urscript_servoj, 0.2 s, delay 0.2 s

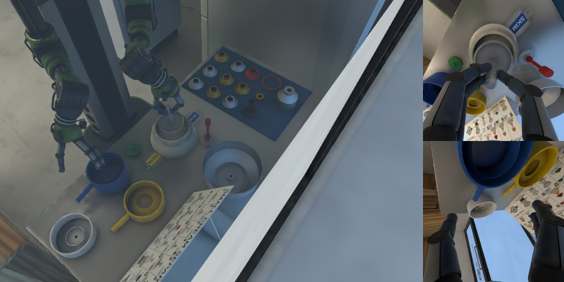R joints 21 -15 127 -37 -100 -46, 397 -436 943, 54 -36 -76, 80 51 32, 126, tips 0 -75 146, 12 74 147, -12 74 147. L joints -46 23 90 -41 -102 -110, 491 -108 959, 0 0 -100, 81 58 0, 7, tips 0 13 144, 12 -11 146, -12 -11 146. Torso joints 677. Base. Camera 1004 -580 1844, -31 44 -85, 81 58 1
servoj([0.3738, -0.2677, 2.2137, -0.6501, -1.7439, -0.8009]) # right
rq_move(0) # right
set_thumb([0.000, -0.075, 0.146]) # right
set_index([0.012, 0.074, 0.147]) # right
set_middle([-0.012, 0.074, 0.147]) # right
servoj([-0.8109, 0.3957, 1.5650, -0.7120, -1.7831, -1.9268]) # left
rq_move(241) # left
set_thumb([0.000, 0.013, 0.144]) # left
set_index([0.012, -0.011, 0.146]) # left
set_middle([-0.012, -0.011, 0.146]) # left
set_torso([0.677])
set_base([0.000, 0.000, 0.0000])

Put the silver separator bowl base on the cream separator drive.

servoj([-0.7963, 0.3962, 1.5551, -0.6801, -1.7748, -1.9238]) # left
rq_move(255) # left
set_thumb([0.000, -0.001, 0.139]) # left
set_index([0.012, 0.001, 0.141]) # left
set_middle([-0.012, 0.000, 0.142]) # left
set_base([0.000, 0.000, 0.0002])
